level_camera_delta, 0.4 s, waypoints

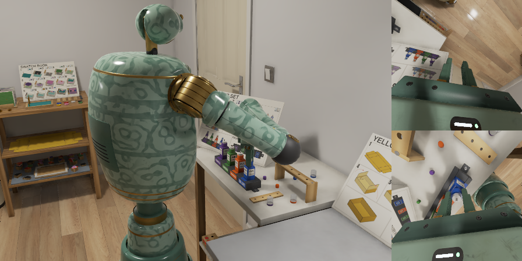R 194 587 1292, 0 100 1, -38 1 -93, 25. L -75 514 1732, 1 100 -1, -70 1 72, 24. Base. Camera 691, -1 33 94, 100 3 0

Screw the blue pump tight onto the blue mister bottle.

R500501501500601502475 L500500500 B500500500
